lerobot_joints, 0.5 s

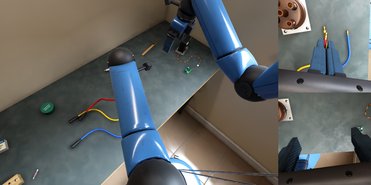R joints 15 16 101 0 -110 158, 528 -334 247, 13 -3 -99, 12 -99 4, 94. L joints -30 23 69 10 -90 101, 497 -72 130, -6 -17 -98, -94 33 0, 6. Torso joints 832. Camera 267 164 676, 35 -42 -84, -69 -72 7
{"right_j1.pos": 15.1, "right_j2.pos": 15.8, "right_j3.pos": 101.4, "right_j4.pos": 0.5, "right_j5.pos": -109.8, "right_j6.pos": 158.2, "right_grip.pos": 100, "left_j1.pos": -30.3, "left_j2.pos": 23.3, "left_j3.pos": 68.7, "left_j4.pos": 9.9, "left_j5.pos": -89.9, "left_j6.pos": 101.3, "left_grip.pos": 6, "t1.pos": 831.5}

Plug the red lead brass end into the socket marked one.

{"right_j1.pos": 15.1, "right_j2.pos": 15.8, "right_j3.pos": 101.4, "right_j4.pos": 0.5, "right_j5.pos": -109.8, "right_j6.pos": 158.2, "right_grip.pos": 100, "left_j1.pos": -38.7, "left_j2.pos": 31.5, "left_j3.pos": 59.5, "left_j4.pos": -9.2, "left_j5.pos": -90.5, "left_j6.pos": 87.7, "left_grip.pos": 0, "t1.pos": 831.6}
